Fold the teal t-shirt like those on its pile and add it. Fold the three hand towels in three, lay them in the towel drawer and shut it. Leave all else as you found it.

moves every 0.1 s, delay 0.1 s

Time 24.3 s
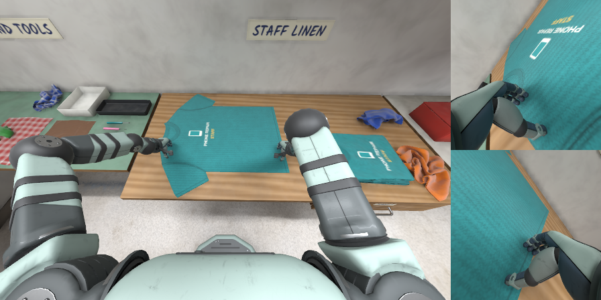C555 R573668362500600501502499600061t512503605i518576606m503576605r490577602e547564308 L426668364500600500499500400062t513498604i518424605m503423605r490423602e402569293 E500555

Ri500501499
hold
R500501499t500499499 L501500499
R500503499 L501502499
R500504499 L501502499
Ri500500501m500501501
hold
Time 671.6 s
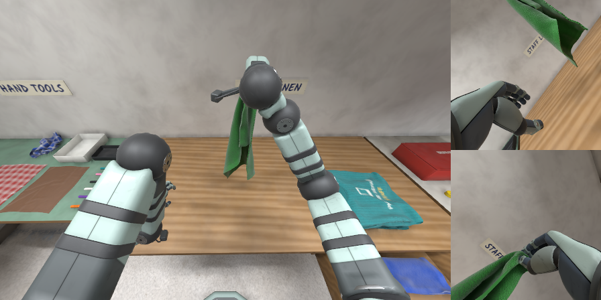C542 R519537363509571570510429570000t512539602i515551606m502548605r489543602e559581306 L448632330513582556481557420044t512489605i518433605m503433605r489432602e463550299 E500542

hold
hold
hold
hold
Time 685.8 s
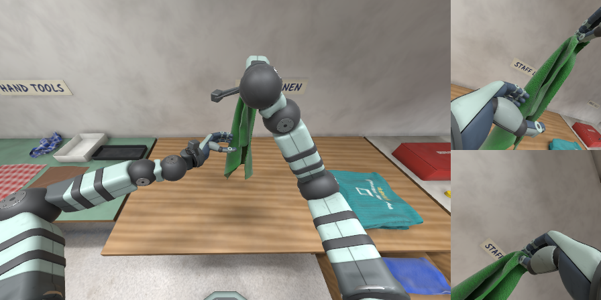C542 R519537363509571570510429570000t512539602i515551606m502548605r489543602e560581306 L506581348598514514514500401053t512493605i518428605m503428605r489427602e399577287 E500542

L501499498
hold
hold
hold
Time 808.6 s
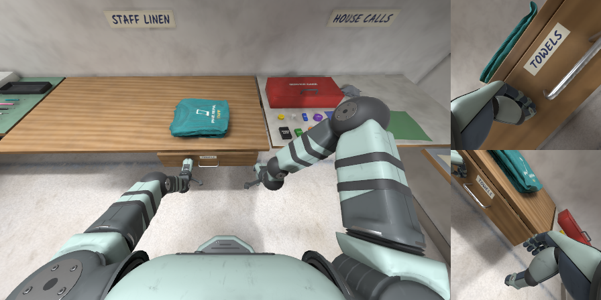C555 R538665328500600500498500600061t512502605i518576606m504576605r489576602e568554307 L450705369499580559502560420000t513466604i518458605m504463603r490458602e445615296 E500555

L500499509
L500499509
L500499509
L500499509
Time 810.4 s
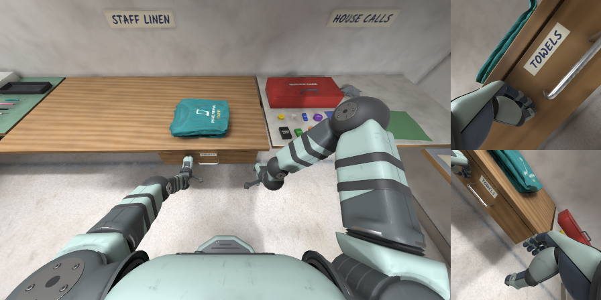C555 R538665328500600500498500600061t512502605i518576606m504576605r489576602e568554307 L449705373498580560502560420000t513466603i518458605m504463603r490458602e445618294 E500555

L500499506
Lt500496499
L500499505
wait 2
L500499505
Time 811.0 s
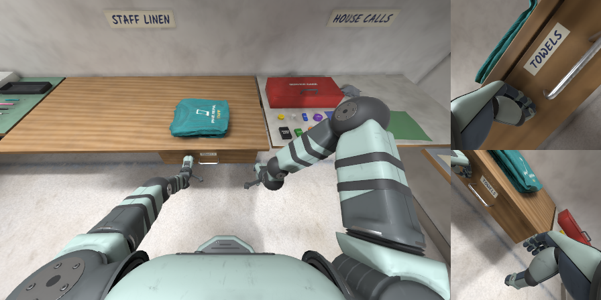C555 R538665328500600500498500600061t512502605i518576606m504576605r489576602e568554307 L449705374498580560502560420000t513466603i518458605m504463603r490458602e445619293 E500555

L500499506
L500499507
L500499507
hold
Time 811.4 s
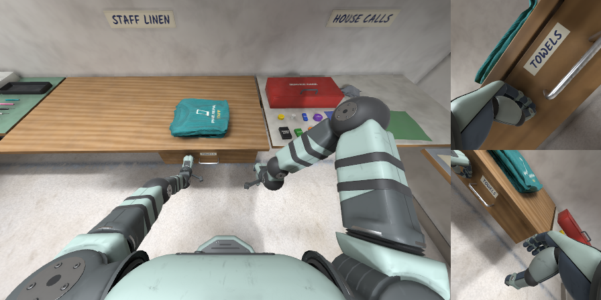C555 R538665329500600500498500600061t512502605i518576606m504576605r489576602e568554307 L449705374498580560502560420000t513466603i518458605m504463603r490458602e446620293 E500555

hold
L500499507
L500499508
L500499509
L500499510
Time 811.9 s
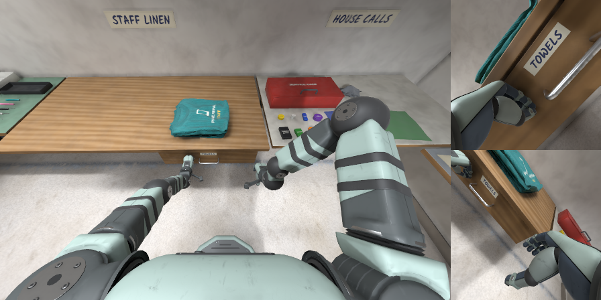C555 R538665329500600500498500600061t512502605i518576606m504576605r489576602e568554308 L449705375498580560502560420000t513466603i518458605m504464603r490459602e446621292 E500555

Lt500497499
hold
hold
Rt500499500i500501500m500501500r500501500 L500500504
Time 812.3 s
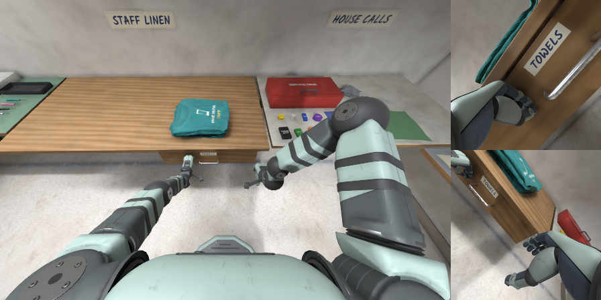C555 R538665329500600501498499600061t512502605i518576606m504576605r489576602e568554308 L449705375498580561502561420000t513466603i518458605m504465603r490459602e446622292 E500555

Rt500498500i500502500m500502500r500502500 L500500499
L501499494m499495502
Ri500502500m500502500r500502500 L501499490
L501498486i500503499
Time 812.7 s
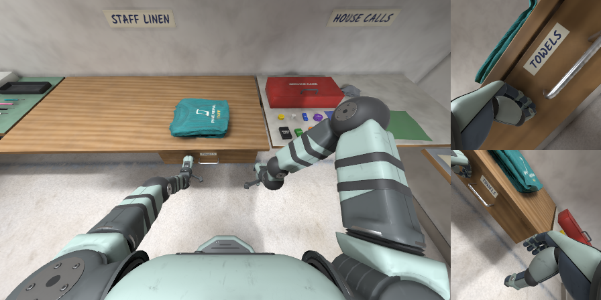C555 R538665328500600500498500600065t512501605i518578606m504578606r489578602e568554305 L450705372499580559502559420000t512466603i518458605m503460604r490458602e445616294 E500555

Rt500498500i500502500m500502500r500502500 L500497483
L500495482498501500500t501500499i500501500m500498500r500498500
Rt500497500i500503500m500503500r500503500 L500494480496500500500t501503500i499498500m500496500r500496500
L500492478495500500500t501509501i500492501m500491501r500494500
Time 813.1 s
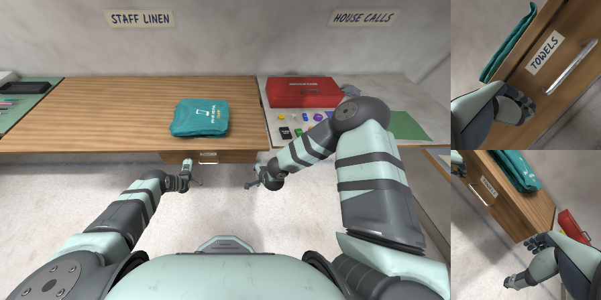C555 R538665328500600500498500600069t512499605i518580606m504580606r489580602e568554306 L450704365499582557501557418000t512466603i518458605m503458605r490457602e444610299 E500555

Rt500497500i500502500m500503500r500503500 L500492477495500500500t501505501i500494501m500495501
Ri500502500 L500491478495500500500t500506500i500493500m501494500r500494500
Rt500497500i500502500m500503500r500503500 L500492478496500500500t500502500r500496500
Ri500502500 L499492478496500500500t500505501i500495500m500494500r500494500
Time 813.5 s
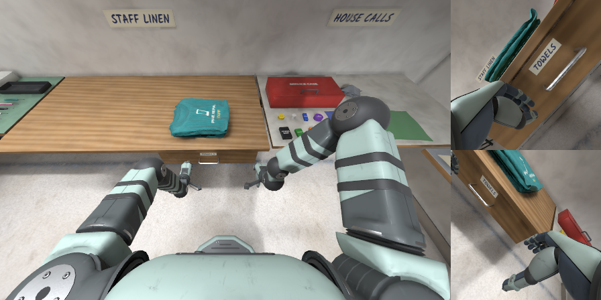C555 R538665327500600500498500600075t512496605i518583606m503583606r489583602e568554306 L450701356499586552501552415008t513472604i518452606m503451605r490451602e444603302 E500555

Rt500498500i500502500m500502500r500502500 L499492479495500500500t500502501i500497500m500497500r500497500
L500491482495500500500t500505500i500495500m500495500r500495500e495485505
Rm500502500r500501500 L500490485495500500500t500501500i500498500m500499500r500498500
L499490487495500499500t500504500i500495500m500496500r500496500
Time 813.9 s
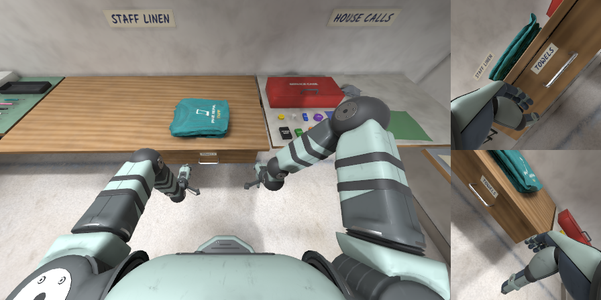C555 R538665328500600500498500600080t512493604i518586605m503585606r489586602e568554306 L450698347499589545501545411019t513477604i518446605m503445605r490445602e442594305 E500555

Rt500499500i499501500r500501500 L499490488495500500500t500501500i500498500m500498500r500498500
L499490487495500500500t500504500i500495500m500495500r500495500
Rt501499500m500501500r500502500 L500489487495500500500t500501500i500499500m500499500r500499500
L499489487495500500500t500504500i500496500m500496500r500496500
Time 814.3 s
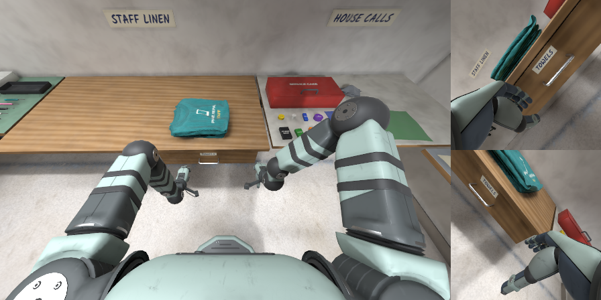C555 R538665328500600500498500600081t512492604i517586605m503586606r489586602e568554306 L449694342499592539501539408024t513479604i518443606m503442605r490442602e441589307 E500555

Rt500499500i500502500 L499490487495500500500t500501500i500499500m500499500r500499500
L499490487494500500500t500505500i500495500m500495500r500495500
Rt500499500i500502500m500501500 L500490487494500500500t500501500i500499500m500499500r500499500
L500490487495500500500t500504500i500496500m500496500r500496500
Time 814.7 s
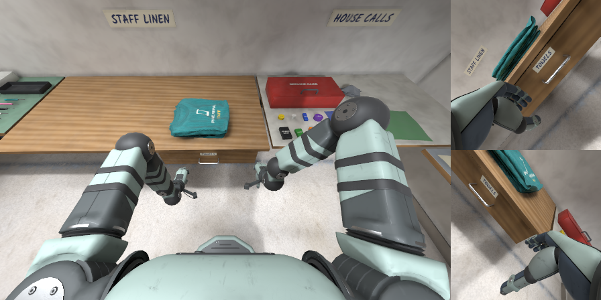C555 R538665328500600500498500600081t513492604i517587605m503587606r489588602e568554306 L449689336499595530501530405032t513483604i518438606m503438605r489438602e440580308 E500555

L499490487495500500500t500501500i500499500m500499500r500499500
Rt500499500i500501500r500501500 L499489487495500500500t500505500i500496500m500496500r500496500
Ri500503499m500501499 L499490487495500499500t500501500i500499500m500499500r500499500
L499490487495500499500t500504500i500496500m500496500r500496500
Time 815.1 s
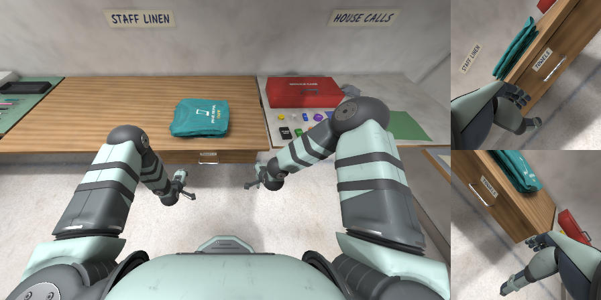C555 R538665328500600500498500600081t513491604i517586605m503588606r489588602e568554306 L449686331499597524501524403037t512485604i518436606m503436605r489435602e439576309 E500555

Rt500499500m500502500r501501500 L500490487495500500500t500501500i500499500m500499500r500499500
Rm500501500 L499490487495500500500t500504500i499496500m500496500r500496500
Rr500501500 L499490488495500500500t500507500i499493500m500494500r500493500
L499493492t500510500i500490500m500490500r500490500
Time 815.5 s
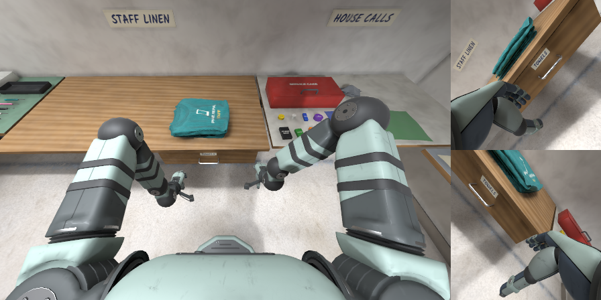C555 R538665328500600500498500600081t513490603i517589604m503590605r490590602e568554306 L448681326500599517502517401042t512488604i518433606m503433605r489433602e438570309 E500555

L500498496t500511500i500489500m500489500r500489500
Lt500512500i500489500m500489500r500489500
Lt500512500i500492500m500489500r500489500
Lt501510499i500491498m500490500r500491500
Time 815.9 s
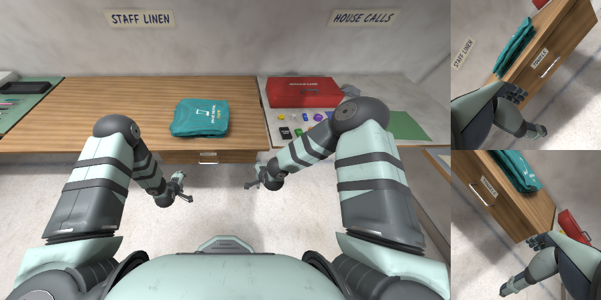C555 R538665328500600500498500600081t513490603i517589604m503589605r489590602e568554306 L448680324500599514502514401068t512501604i518419606m503420605r489419603e437568308 E500555

L500499499
Li500497499
hold
hold
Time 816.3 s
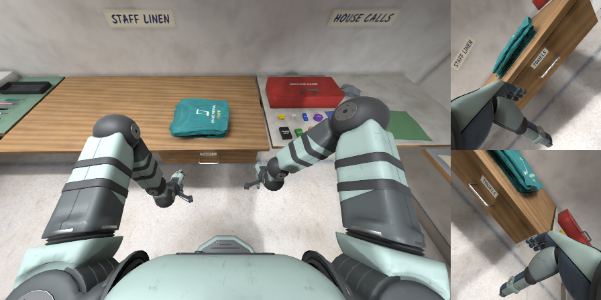C555 R538665328500600500498500600081t513490603i517589604m503589605r489590602e568554306 L448680324500599514502514401081t513511603i518412605m503411606r489410603e437568308 E500555

hold
hold
hold
hold
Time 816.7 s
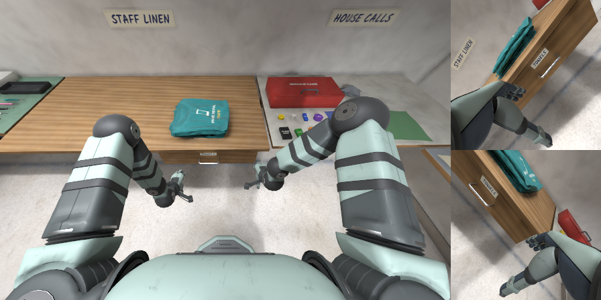C555 R538665328500600500498500600081t513490603i517589604m503589605r489590602e568554306 L448680324500599514502514401081t513511603i518411604m503411606r489410603e437568308 E500555

hold
hold
hold
hold
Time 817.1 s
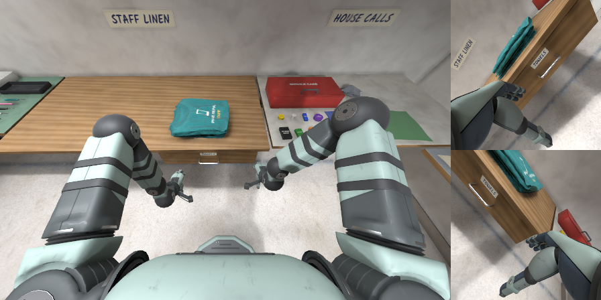C555 R538665328500600500498500600081t513490603i517589604m503589605r489590602e568554306 L448680324500599514502514401081t513511603i518411604m503411606r489410603e437568308 E500555

done
